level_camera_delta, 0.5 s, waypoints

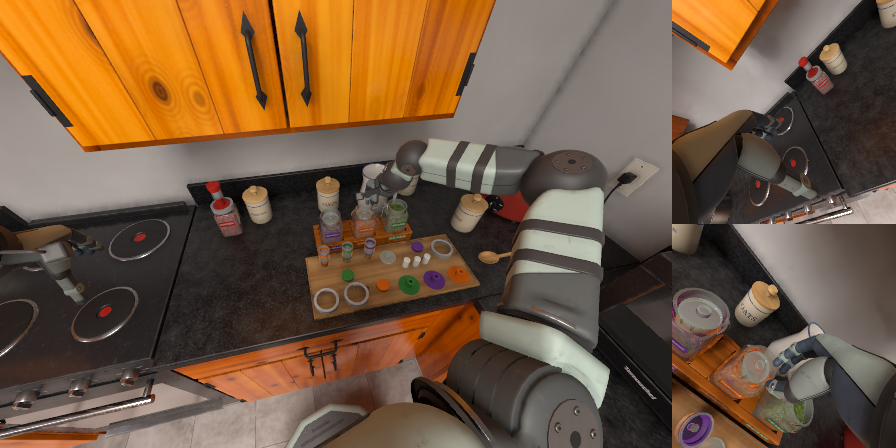R 111 489 539, 0 100 1, -17 -1 99, 18, tips 12 24 104, 20 55 106, 5 55 105, -9 35 53. L -388 318 196, 0 100 0, 43 0 -90, 81, tips 13 10 103, 18 -89 104, 3 -89 105, -11 -90 102. Base. Camera 668, 0 73 68, 100 0 0

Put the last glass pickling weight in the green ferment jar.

R552559439499502500511t500494500i500505500m500506500r500500503 L502499500500500500500 B500500500
